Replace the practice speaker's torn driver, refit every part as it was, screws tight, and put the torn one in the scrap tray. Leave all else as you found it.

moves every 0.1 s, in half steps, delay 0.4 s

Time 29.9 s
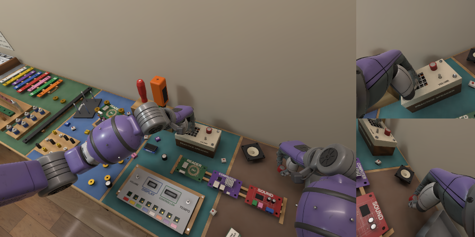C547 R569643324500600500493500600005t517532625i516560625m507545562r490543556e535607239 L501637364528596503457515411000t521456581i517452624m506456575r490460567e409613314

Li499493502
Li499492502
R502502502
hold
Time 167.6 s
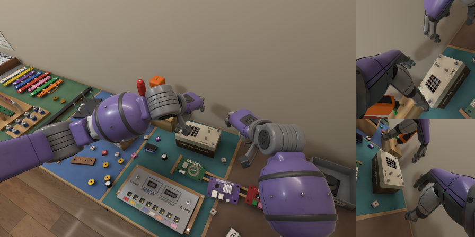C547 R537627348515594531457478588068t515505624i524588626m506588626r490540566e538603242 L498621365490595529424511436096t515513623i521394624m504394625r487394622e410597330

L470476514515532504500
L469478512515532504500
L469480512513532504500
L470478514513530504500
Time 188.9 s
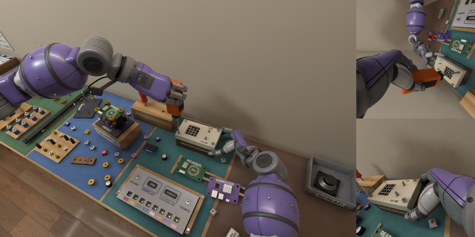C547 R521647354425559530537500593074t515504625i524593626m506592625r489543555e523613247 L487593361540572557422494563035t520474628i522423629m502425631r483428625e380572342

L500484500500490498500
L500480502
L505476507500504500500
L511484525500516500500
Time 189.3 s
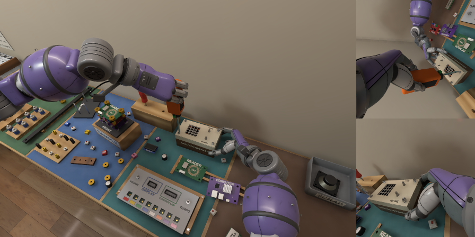C547 R521647354425559530537500593074t515504625i524593626m506593625r489543555e523613248 L488591360531572563413494549035t520475628i522423629m502425631r483428625e382572342

L518492544500526500500
L521496554500530500500
L521498552502530498500
L515508536502522498500
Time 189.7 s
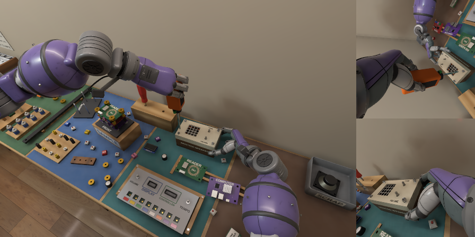C547 R521647354425559530537500593074t515504625i524593626m506593625r489543555e523613248 L489587363532572561415494552035t520475628i522423629m502426631r483428625e383570343

L508518519502512500500
L503512506
Rt504547490m499476497
hold
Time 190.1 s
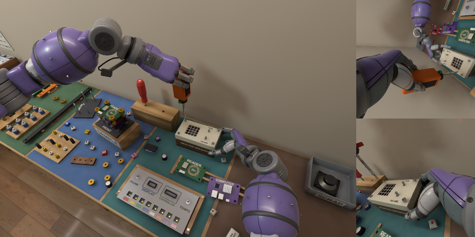C547 R521647354425559530537500593074t515504625i524593626m506593625r489543555e523613248 L493588373545572554427495568035t520475628i522423629m502426631r484428625e389569344

hold
L500498502501504504500
L500496502503506506500
L500496500502504504500
hold
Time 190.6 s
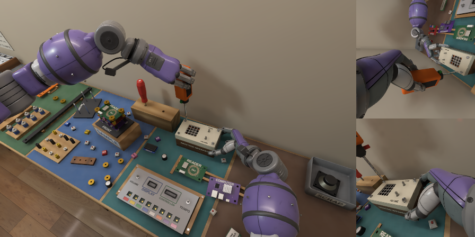C547 R521647354425559530537500593074t515504625i524593626m506593626r489543555e523613248 L494590374546571553428494569035t520475628i522423629m502426631r484428625e389570344

hold
L500502500
L500506500
L498510500
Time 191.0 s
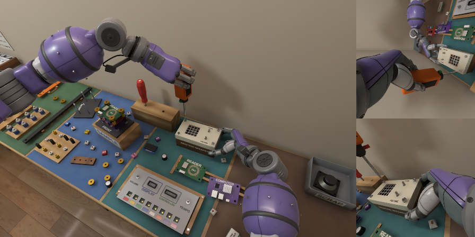C547 R521647354425559530537500593074t515504625i524593626m506593626r489543555e523613248 L494589374545572553430491571035t520475628i522423629m502426631r483428625e391569344

L498510498
L500510498
L500510500
L498514500
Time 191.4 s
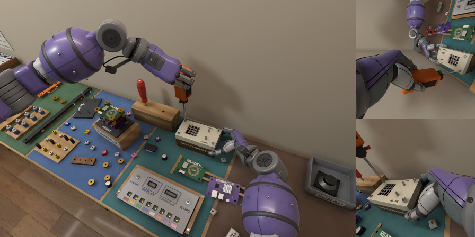C547 R521647354425559530537500593074t515504625i524593626m506593626r489543555e523613248 L494591375545572553430491571035t520475628i522423629m502426631r483428625e391570344

L498518500
L498518500
hold
hold
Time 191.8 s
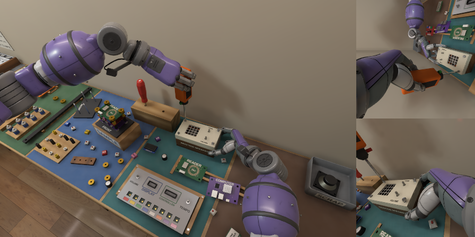C547 R521647354425559530537500593074t515505625i524594626m506593626r489543555e523613248 L494592374546571553430492571035t519475628i522423629m502426631r483428625e390571344

hold
hold
hold
hold
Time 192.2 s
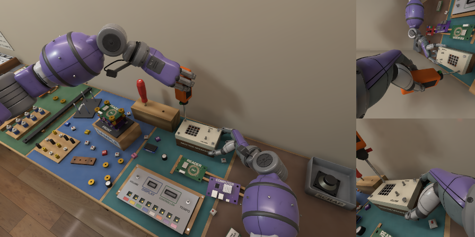C547 R520647354425559530537500593074t515505625i524594626m506593626r489543555e523613248 L494592374546571553430492571036t519475628i522423629m502425631r483428625e390571344

hold
hold
hold
L500516500
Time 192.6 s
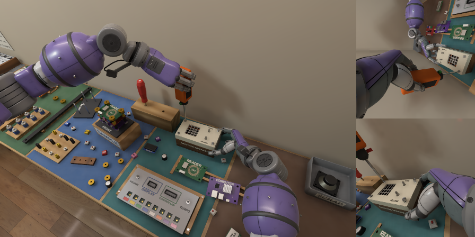C547 R520647354425559530537500593074t515505625i524594626m506593626r489543555e523613248 L494592374546571553430492571036t519475628i522423629m502425631r483428625e390571344

hold
L498516500
L498516502
hold
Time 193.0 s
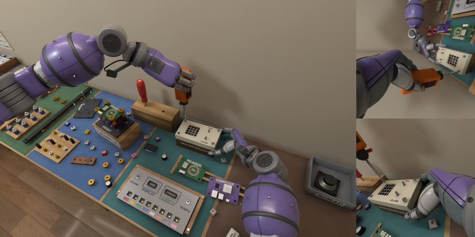C547 R520647354425559530537500593074t515505625i524594626m506593626r489543555e523613248 L494592374546571553430492571036t519475628i522423629m502425631r483428625e390571344

hold
L498516500
hold
hold
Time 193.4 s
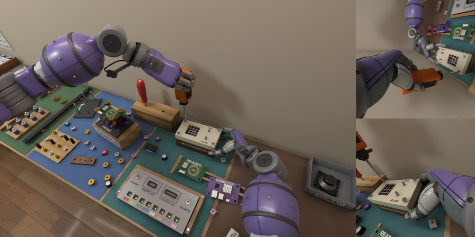C547 R520647354425559530537500593074t515505625i524594626m506593626r489543555e523613248 L494593374546571553430492571036t519475628i522423629m502425631r483428625e390571344

Rt503546490i498473499m500475496 L498518502
hold
hold
hold
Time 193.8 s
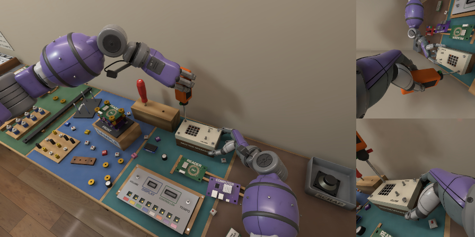C547 R520647354425559530537500593074t515505625i524594626m506593626r489543555e523613248 L494593374546571553430492571036t519475628i522423629m502425631r483428625e390571344

hold
hold
hold
hold
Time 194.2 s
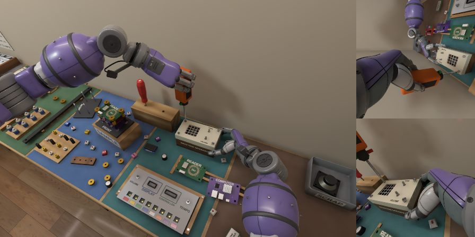C547 R520647354425559530537500593074t515505625i523594626m506593626r489543555e523613248 L494593374546571553430492571036t519475628i522423629m502425631r483428625e390571344

hold
hold
hold
hold
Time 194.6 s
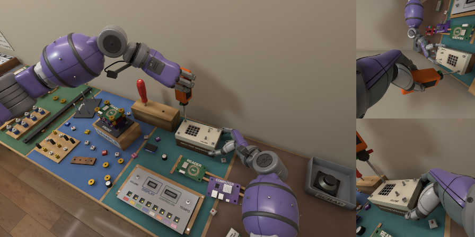C547 R520647354425559530537500593074t515505625i523594626m506593626r489543555e523613248 L494593374546571553430492571036t519475628i522423629m502425631r483428625e390571344

L500514500
hold
hold
hold
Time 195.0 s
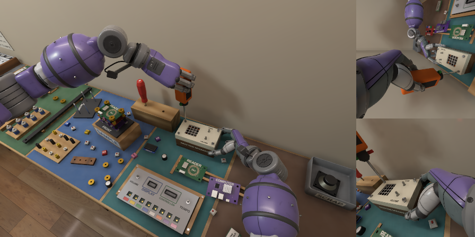C547 R520647354425559530537500593074t515505625i523594626m506593626r489543555e523613248 L494593374546571553430492571035t519475628i522423629m502426631r483428625e390571344

hold
L500514500498504502500
Lt487479493
Lt484477492
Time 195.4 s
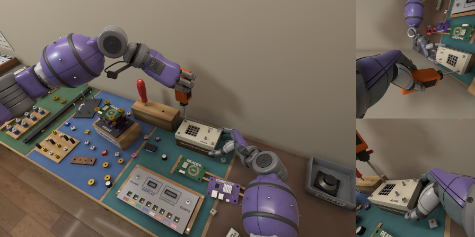C547 R520647354425559530537500593074t515504625i523593626m506593626r489543555e523613248 L494593375545571554429492570035t521474628i521422629m502426631r483429625e390571344

Lt481475490
Lt481468488
Lt484460485
L498506500t485459485
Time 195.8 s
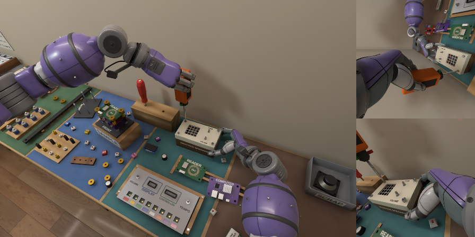C547 R520647354425559531537499593074t516504625i523593626m506592626r489543555e523613247 L494593375545571554429491570035t521476627i521423629m502427631r483431625e390571344

Rt501546490i499474499 L498498500500500502500
L502496498500488502500
L503494496500476502500e497486504
L503490496500476500500
L502488498502482500500
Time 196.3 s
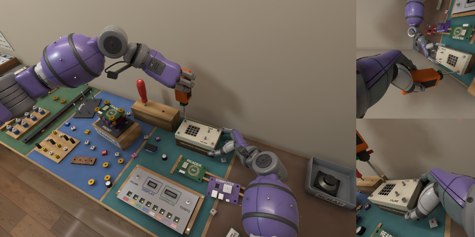C547 R520647354425559531537499593074t516504625i523593626m506592625r489543555e523613247 L494593375544572554429492570035t519474627i521422629m502426631r483429625e390571344

L500486500502486500500
L502490498500490500500
L502482498500494500500t495459485i500512498r503518496
L503476496
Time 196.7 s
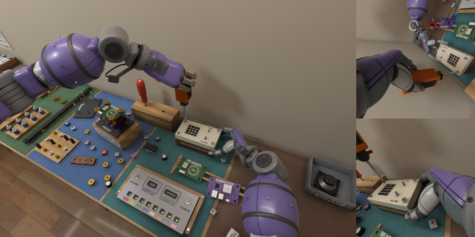C547 R520647354425559530537500593074t515504624i523593626m506592626r489543555e523613248 L494592374535572560418492557036t516475627i522423629m502425631r483427625e390569344

L517480490500506502500t496459485
L534490482500510500500t497459485
L553496473500514500500
L564498466500518500500
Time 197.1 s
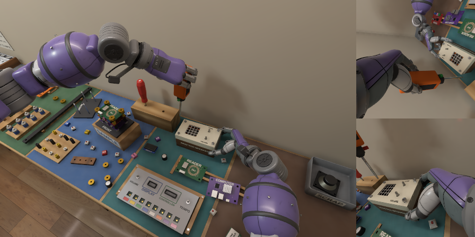C547 R521647354425559530537500593074t515504624i523593626m506593626r489543555e523613248 L494589374530572562414492551036t511476627i522425629m502425631r483424625e391568345

L570496463500520500500
L568498465500520500500
L564498468500518500500e558492493
L557500471500516500500e551492491
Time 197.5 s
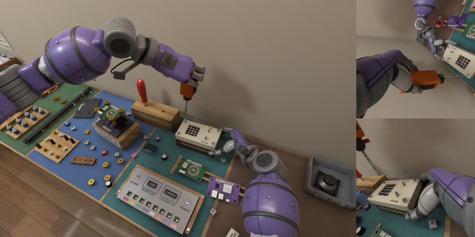C547 R521647354425559530537500593074t515504624i523593626m506593626r489543555e523613248 L503587370535572559419491558036t511476627i522425629m502425631r483425625e400567345

L536508479500510498500e531500492
L517516490500504498500
L506512497
L500504498
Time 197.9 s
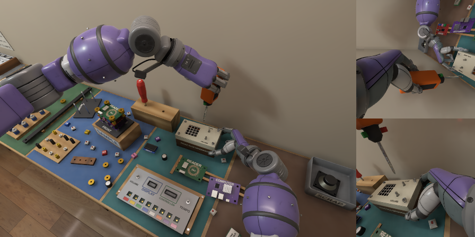C547 R521647354425559530537500593074t515504624i523593626m506593626r489543555e523613248 L518587362543573554428491569036t511476627i522425629m502425631r483425625e413566344

hold
hold
hold
hold
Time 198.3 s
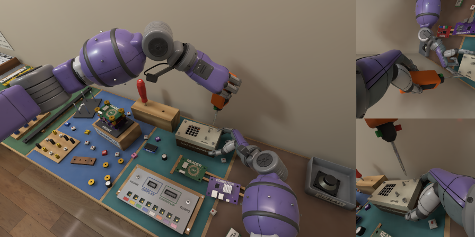C547 R521647354425559530537500593074t515504624i523593626m506593626r489543555e523613248 L522590360545572552431492572036t511476627i522425629m502425631r483425625e415567343

L500500498497496494500
L500504498495490489500
L498504498494486487500
L498504498494488487500
L500500498497494492500
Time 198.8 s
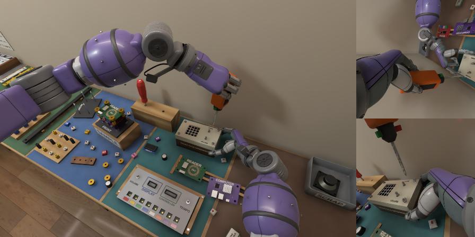C547 R521647354425559530537500593074t515504624i523593626m506593626r489543555e523613248 L522590360546572552430494571036t511476627i522425629m502425631r483425625e414568343

hold
hold
Rt504546490m500476497
hold
